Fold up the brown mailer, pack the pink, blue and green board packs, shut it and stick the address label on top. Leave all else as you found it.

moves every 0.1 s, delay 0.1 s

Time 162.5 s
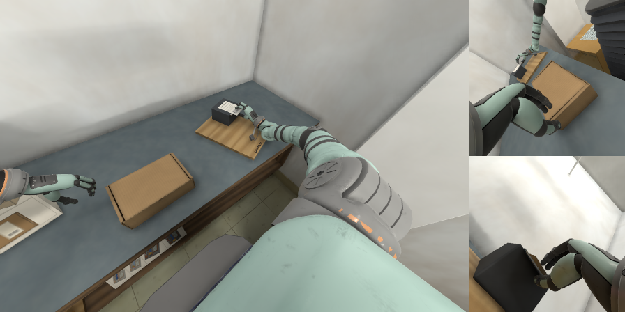C552 R515623422439540568463409521018t512524605i517554606m504555606e570584333 L402609295500600500425499434025t513480605i517442605m504442605e390584212

Rt500506500i500493500m500494500
Rt500506500i500493500m500494500
Rt500506500i500493500m500494500
Rt500506500i500495499m500494500
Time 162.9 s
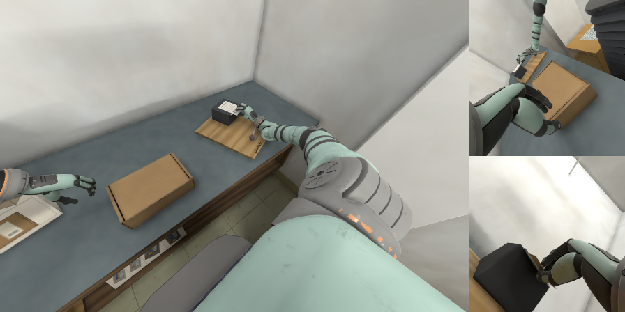C552 R515623422439540568463409521003t512532605i517547607m504548606e570584333 L402609295500600500425499434025t513480605i517442605m504442605e390584212

Rt500502499i500495498m500498499
Rt501510496i500491497m500498498
Rt502517493i499487495m500497497
Rt503522490i498484493m500495497
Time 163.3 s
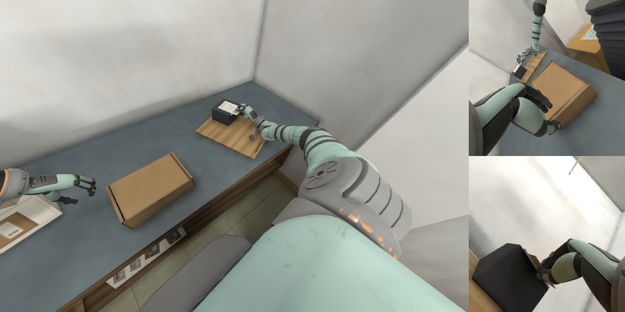C552 R515623422439540568463409521000t512533605i518545606m504544605e570584334 L402609295500600500425500434025t513480605i517442605m504442605e390584212

R500498498
R500498498
R500498498t502520491m500497499
Rm500498499
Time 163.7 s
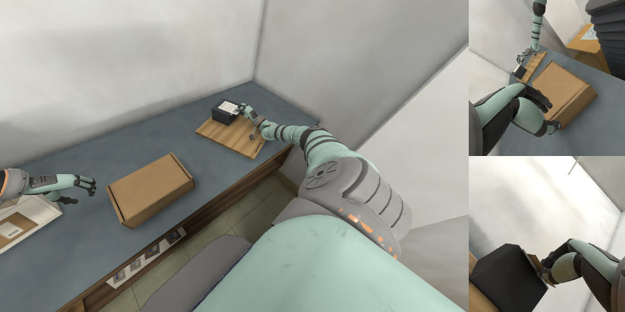C552 R515622422439540568464409521000t513534604i520543606m504543603e570583334 L402609295500600500425499434025t513480605i517442605m504442605e390584212

R500498498
hold
hold
R500499498
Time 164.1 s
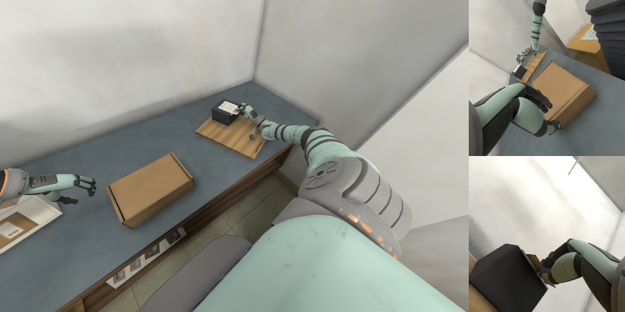C552 R515622422439540568464409521000t514534604i520542606m504542603e571583334 L402609295500600500425500434025t513480605i517442605m504442605e390584212

R501498497
R508493494
R515486490
R521470486
R520458484i496489495m500495498
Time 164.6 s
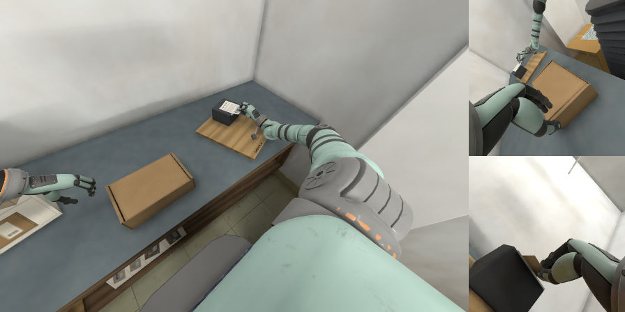C552 R518620420439541568463409521000t512534604i520540605m503544604e577580332 L402609294500600499425500434025t513480605i517442605m504442605e391584211

R507457477501500500500e532462493
R492464469501501500500t505520491i497492496m501493497e525466493
R477478462502502500500
R467491458502503500500
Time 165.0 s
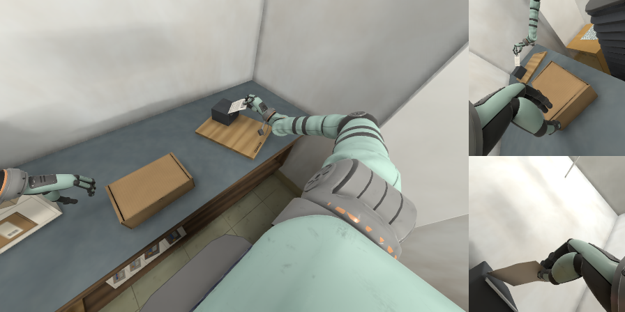C552 R521603411441541569463409521000t511534604i520538604m503545605e591564329 L402609295500600500425499434025t513480605i517442605m504442605e390584212

R464497457502503500500
R464498456502502499500
R464498456502502499500
R464498457502503500500t505521490i496491495
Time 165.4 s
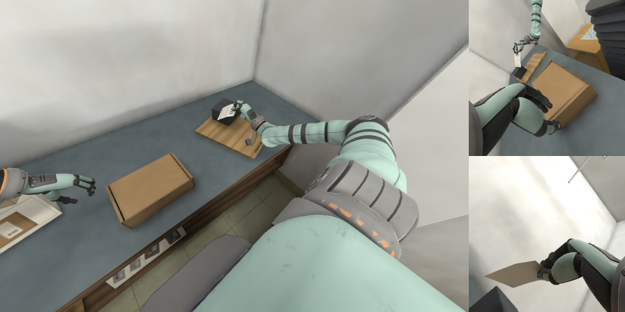C552 R506601393445539573463409521000t512534604i520538604m505545605e594567325 L402609295500600500425499434025t513480605i517442605m504442605e390584212

R463498457503503500500e488529497
R463498457503502499500
R464499457502502499500
R464499457502503500500t506521490i497492496
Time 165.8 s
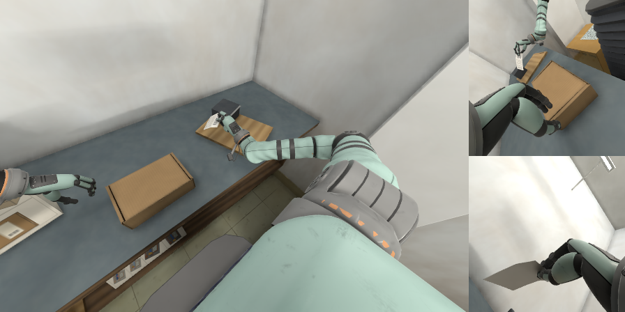C552 R490602375449537577464409520000t512534604i519539604m505545605e590580324 L402609295500600500425499434025t513480605i517442605m504442605e390584212

R464499457502503500500
R464499457502503499500
R464499457502503499500
R465499457502503499500t506522490i496491495m499493496
